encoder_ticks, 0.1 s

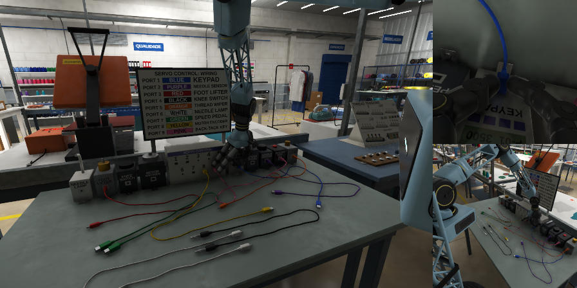R joints 5 67 -34 96 -110 -29 29, 700 -359 69, 14 -11 -98, 35 94 -6, 6, tips 0 -18 175, 30 126 155, 0 12 177, -30 118 163. Torso joints 713. Camera 195 412 451, 61 -73 -30, -77 -64 -1
2099,2807,1666,3135,794,1722,2377,6,0,-18,175,30,126,155,0,12,177,-30,118,163,713

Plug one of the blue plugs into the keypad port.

2113,2761,1693,3193,805,1745,2271,11,0,-21,175,30,126,155,0,15,177,-30,118,163,713
